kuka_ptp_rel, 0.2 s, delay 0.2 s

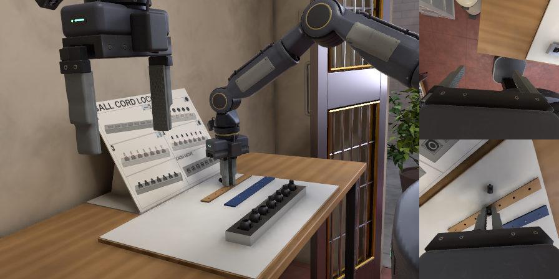R joints 9 59 -4 63 -20 56 32, 607 -300 29, 0 0 -100, -53 -85 0, 11. L joints -4 9 -14 92 -18 77 -6, 418 341 297, 0 0 -100, 0 -100 0, 110. Torso joints 507. Camera 151 675 369, 45 -87 -20, -89 -45 -5

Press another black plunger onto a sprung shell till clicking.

R: PTP_REL {A1 -2.20, A2 -5.51, A3 -0.77, A4 7.84, A5 -0.25, A6 -1.61, A7 8.19}
R: GRIP(7.7)
